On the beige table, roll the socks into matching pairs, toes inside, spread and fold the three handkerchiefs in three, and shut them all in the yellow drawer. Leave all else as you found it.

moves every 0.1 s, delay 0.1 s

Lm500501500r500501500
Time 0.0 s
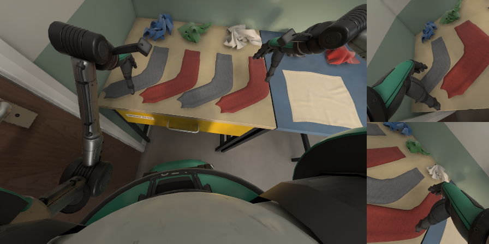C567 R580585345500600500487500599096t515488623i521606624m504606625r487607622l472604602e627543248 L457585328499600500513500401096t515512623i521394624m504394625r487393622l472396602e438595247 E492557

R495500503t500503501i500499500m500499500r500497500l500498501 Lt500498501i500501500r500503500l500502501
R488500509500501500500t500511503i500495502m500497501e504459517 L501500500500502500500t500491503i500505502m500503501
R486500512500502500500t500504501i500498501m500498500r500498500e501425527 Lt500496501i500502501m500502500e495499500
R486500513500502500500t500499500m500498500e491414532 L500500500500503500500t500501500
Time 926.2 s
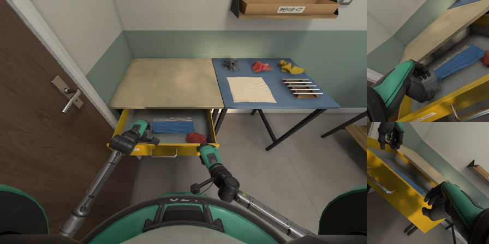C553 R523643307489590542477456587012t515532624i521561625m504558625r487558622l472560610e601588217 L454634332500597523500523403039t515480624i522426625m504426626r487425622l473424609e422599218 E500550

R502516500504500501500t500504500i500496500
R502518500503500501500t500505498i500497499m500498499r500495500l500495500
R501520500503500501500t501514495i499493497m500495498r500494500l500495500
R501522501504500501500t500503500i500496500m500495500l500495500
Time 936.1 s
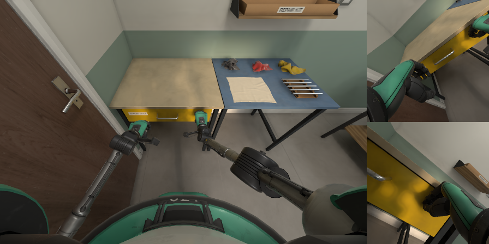C553 R525662384497570571497429570000t515541624i521552626m505547624r487551622l472553610e550589276 L454634332500597523500523403039t515480624i522426625m504426626r487425622l473424609e422599218 E500550

hold
hold
R500501503
R500501504
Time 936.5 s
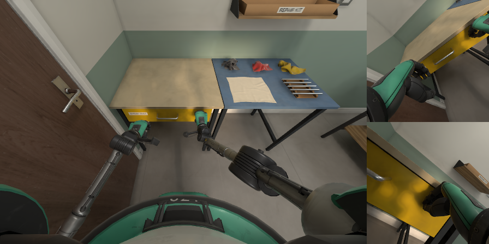C553 R525662384497570571497429570000t515541624i521552626m505546623r487551622l472553610e550588276 L454634332500597523500523403039t515480624i522426625m504426626r487425622l473424609e422599218 E500550

hold
R501499504t500504498
Rm499504502
hold
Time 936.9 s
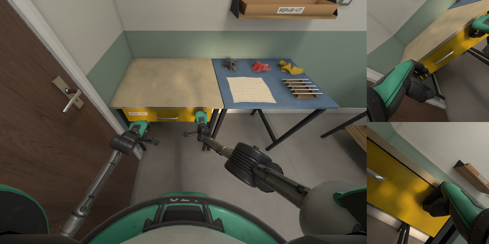C553 R525663384497570571497429570000t515540624i521551625m505545623r488550621l472553610e546587278 L454634332500597523500523403039t515480624i522426625m504426626r487425622l473424609e422599218 E500550

R500500502 Lt500501500i499499500m500499500r500499500l500499500
R500502497
R500500492 Lt500502500i500498500m500498500r500498500l499498500
R501498487 Lt500502500
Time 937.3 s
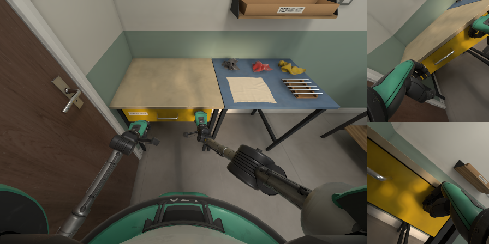C553 R525663383497570571497429570000t515541624i521551625m504548624r487551622l472553610e549588276 L454634332500597523500523403041t515481624i521425625m504425626r487424622l473423609e422599218 E500550

R501497484 Lt500503500i500498500m500498499r500498500l500498500
R501497483 Li500498500l500498500
R500497484 Lt500502500i500498500m500498500r500498500l500498500
R500497484499499500500t501501500i500500499m500502500r500502500l500502500 Lt500503500i500497500m500497500r500497500l500497500
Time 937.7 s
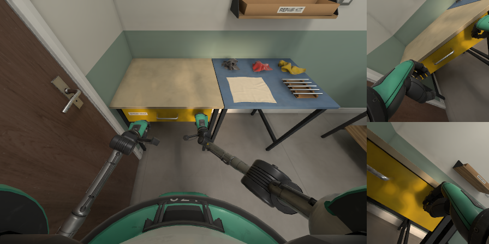C553 R525662377497571571496429571000t515541624i521552625m504549625r487551622l472553610e559595267 L454634332500597523500523403046t515484624i521423625m504423625r487422622l473420609e422599218 E500550

R500497484498499500500t500498500i500502500m500504500r500503500l500503500
R501496484497499500500t500491500i500509500m500511501r500510500l500509500 Lt500504500i500496500m500496500r500496500l500496500
R501495483t500496500i500503500m500505500r500504500l500504500 Lt500502500i500498500m500498500r500498500l500498500
R501494483498499500500t500493501i500507500m500508500r500507500l500506499 Lt500504500i500496500m500496500r500496500l500496500
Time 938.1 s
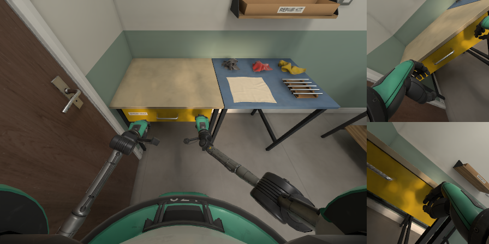C553 R525661370496573568496432573004t515537624i521556625m504556625r487557622l472558610e565598259 L454634332500597523500523403053t515487624i521419625m504419625r487419622l473416609e422599218 E500550

R501493483497499500500t500497501i500503500m500503500r500503500e514504481 Lt500502500i500498500m500498500r500498500l500498500
R501492483497499500500t500492500i500508500m500508500r500508500l500507500 Lt500505500i500495500m500495500r500495500l501499500
R501493483497499500500t500498500i500502500m500502500r500502500l500503500 Lt501502500i500498500m500498500r500498500l500499500
R501493484498499500500t500494500i500506500m500506500r500506500l500507500 Lt501505500i500495500m500495500r500495500l500495499
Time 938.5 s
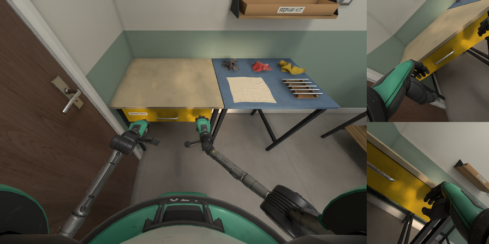C553 R525658363496576565494435575017t515531624i521563625m504563625r487563622l472564609e570600251 L454634332500597523500523403061t514491624i521415625m504415625r487414622l473414609e422599218 E500550

R502493485498499500500t500498500i500502500m500502500r500502500l500503500 Lt500502500i500498500m500498500r500498500l499497500
R501494485497499500500t500493500i500507500m500507500r500507500l500508500 Lt500505500i500495500m500495500r500495500l500496499
R501494486497499500500t500498500i500502500m500502500r500502500l500502500 Lt500502500i500498500m500498500r500498500l500499500
R501493487497499500500t500493500i500506500m500506500r500506500l500506500 Lt500505500i500496500m500496500r500496500l500497499
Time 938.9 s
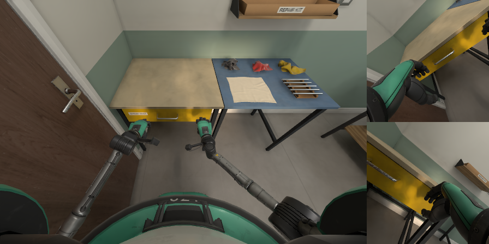C553 R526656357495578562494438578027t515526624i521568625m504568625r487569622l472571609e574601244 L454634332500597523500523403069t515495624i521411625m504411625r487410622l472409609e422599218 E500550

R501494488t500498500i500502500m500502500r500502500l500501500 Lt500503500i500498500m500498500r500498500
R501494488498500500500t500493500i500507500m500507500r500507500l500507500 Lt500504500i500496500m500496500r500496500l500497499
R501494489498500499500t500498500i500502500m500502500r500502500l500502500 Li500498500m500498500l500498499
R501495488497499499500t501493500i500506500m500506500r500506500l500507500 Lt500503500i500497500m500497500r500497500l500497499
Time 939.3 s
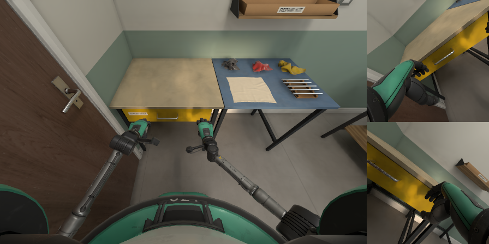C553 R526653352495580560493440580038t514521624i521573625m503574625r487574622l472576609e577601239 L454634332500597523500523403077t515499624i521407625m504407625r487407622l472406607e422599218 E500550

R501495489497499500500t501498500i500502500m501501500r500501500l500502500 Lm500498500
R501495489497499500500t500493500i500507500m501506500r500507500l500507500 Lt500503500i500497500m500497500r500497500l499496498
R501494489498499500500t500498500i500502500m500502500r500502500l500501500
R501494489498499500500t500493500i500506500m500507500r500507500l501504500 Lt500503500i500497500m500497500r501497500l500497498
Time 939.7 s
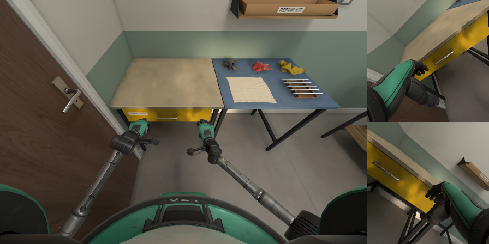C553 R527651347494582556491443582048t515515624i521579625m504578625r487579622l472582609e581600236 L454634332500597523500523403083t515502624i521404625m504404625r487403622l473405607e422599218 E500550

R501495490498499500500t500498500i500501500m500502500r500501500l501501500
R501495491498499500500t500493500i500506500m500507500r500506500l500507500 Lt500503500i500497500m500497500r500497500l499495498
R501495491497500499500t500498500i500502500m500502500r500502500l500502500 Lm500497500l499495498
R500495490497500499500t500493500i500507500m500506500r500507500l500504500 Lt500503500i500497500m500497500r500497500l499495497
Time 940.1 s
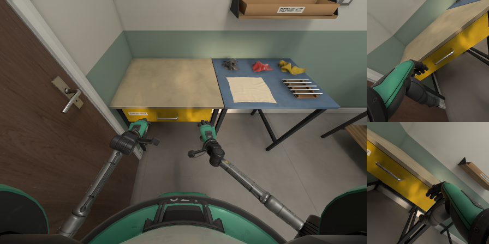C553 R527649343494584554490446583058t515510624i521583625m504584625r487584622l472587609e584599233 L454634332500597523500523403090t515506624i521400625m504401625r488400622l473403606e422599218 E500550

R500495490497499500500t500498500i500502500m500502500r500502500 Lm500497500
R500495491498499500500t500493500i499507500m500507500r500507500l500507498 Lt500502500i500498500m500497500r500497500l500497498
R501495492498499500500t500498500i499502500m500502500r500502500l500503499 Lt500502499i500498499r500497500
R501495493497499500500t500493500i500507500m500507500r500507500l500506498 Lt500502499m501497500r500497500l499495497
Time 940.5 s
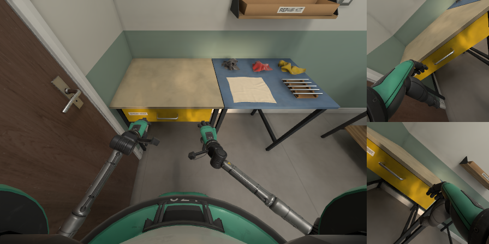C553 R527647339494586551489449585069t515505625i521589626m504589625r487590622l472591609e588598232 L454634332500597523500523403096t515509624i521397625m503397625r488397622l473402605e422599218 E500550

R501495493497499500500t500497500i500503500m500503500r500503500l500503499 Lt500502499i500498499r500497500l499495497
R501495494498499499500t500492500i500508500m500508500r500508500l500506497 Lt500502499i500495498m500497500l499494497
R500495494498499500500t500489499i500511499m500511500r501510500l500508496 Lt500502500
Rt500488499i500511499m500512500l499510495
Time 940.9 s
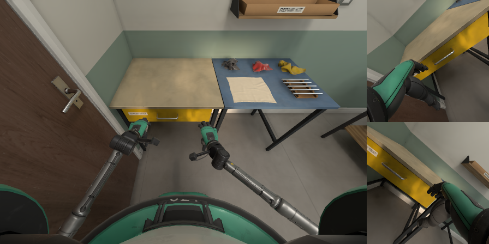C553 R528645336494588548488452587084t515498625i521596626m504596625r487597622l473595607e591596231 L454634332500597523500523403096t515512623i521399626m504394625r487394622l473398603e422599218 E500550

R500499498499500500500i500507499r500508499
R500500500
hold
Rr500501500
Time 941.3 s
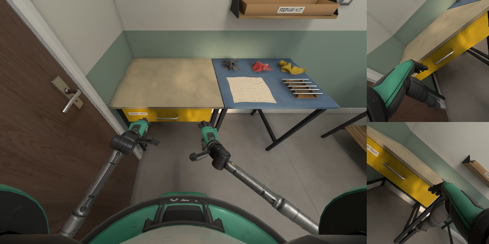C553 R528645336494588547488453587096t515488623i521605625m504606625r487606621l472604602e592595231 L454634332500597523500523403096t515513623i521398626m504394625r487393622l472395602e422599218 E500550

hold
hold
hold
hold
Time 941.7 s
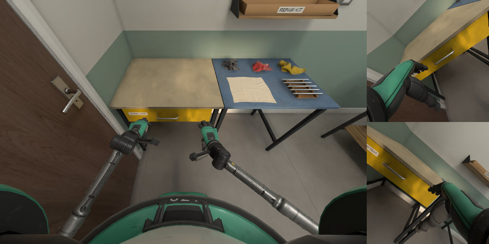C553 R528645336494588547488453587096t515488623i521604625m504606625r487607621l472605602e592595231 L454634332500597523500523403096t515513623i521398626m504394625r487393622l472395602e422599218 E500550

hold
hold
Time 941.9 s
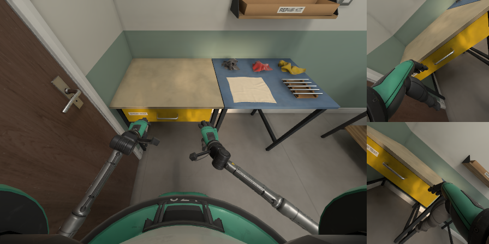C553 R528645336493588547488453587096t515488623i521604625m504606625r487607621l472605602e592595231 L454634332500597523500523403096t515513623i521398626m504394625r487393622l472395602e422599218 E500550

hold
hold
hold
hold
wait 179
done
